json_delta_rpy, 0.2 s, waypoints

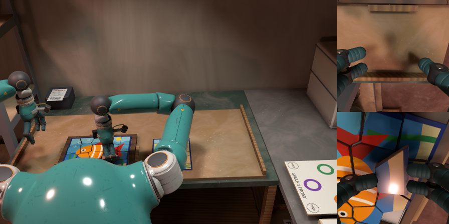R 381 -40 62, 1 1 -100, -98 -22 -1, 33, tips 0 -27 130, 12 24 131, -12 24 131. L 458 236 139, -1 0 -100, -99 12 1, 66, tips 0 42 141, 12 -41 143, -12 -41 142. Base. Camera -623 -215 900, 84 -5 -55, -9 -100 -4

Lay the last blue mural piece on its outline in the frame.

{"right": {"position": {"x": -9.7, "y": 57.5, "z": 0.0}, "rotation": {"roll": 0.5, "pitch": 0.5, "yaw": -9.0}, "grip": 0.15, "thumb": {"thumb_x": 0.0, "thumb_y": 10.9, "thumb_z": -5.4}, "index": {"index_x": 0.0, "index_y": -8.8, "index_z": -3.3}, "middle": {"middle_x": 0.0, "middle_y": -8.8, "middle_z": -3.3}}, "left": {"position": {"x": 0.1, "y": -0.3, "z": 0.2}, "rotation": {"roll": -0.1, "pitch": 0.0, "yaw": 0.0}, "thumb": {"thumb_x": 0.0, "thumb_y": -0.4, "thumb_z": -0.4}, "index": {"index_x": 0.0, "index_y": 0.1, "index_z": 0.1}, "middle": {"middle_x": 0.0, "middle_y": 0.1, "middle_z": 0.1}}, "base": {"forward": 0.0, "left": -0.1, "turn_left": 0.0}}
